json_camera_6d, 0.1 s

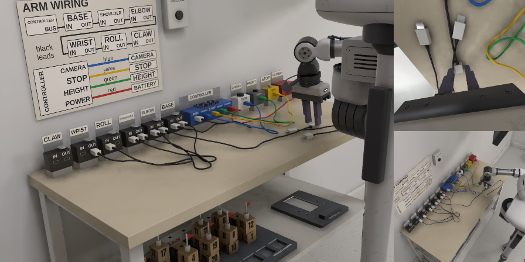R 359 -34 1432, 18 90 39, -62 -20 76, 26. Base. Camera 460, -6 -95 -31
{"arm": {"position": [0.359, -0.034, 1.432], "rotation": [-0.763, 0.379, -0.524, -0.620, -0.202, 0.758], "gripper": 0.026}, "base": [0.000, 0.000, 0.000]}

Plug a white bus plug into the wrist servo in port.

{"arm": {"position": [0.359, -0.026, 1.435], "rotation": [-0.764, 0.378, -0.523, -0.619, -0.201, 0.759], "gripper": 0.026}, "base": [0.000, 0.000, 0.000]}
